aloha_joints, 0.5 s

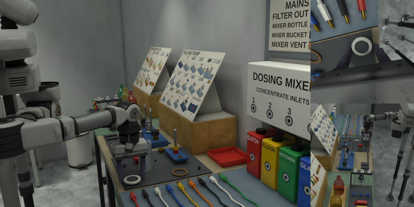R joints 107 94 -88 134 -85 89 -62, 505 -220 23, -1 0 -100, -100 1 1, 67. Torso joints 549. Base. Camera 315 -1135 485, 29 93 -23, 95 -31 -5
[1.863, 1.638, -1.533, 2.339, -1.491, 1.556, -1.086, 0.61, 0.549, 0.000, 0.000, 0.000]

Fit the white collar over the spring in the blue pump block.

[1.867, 1.635, -1.540, 2.341, -1.500, 1.552, -1.088, 0.48, 0.549, 0.000, 0.000, 0.000]
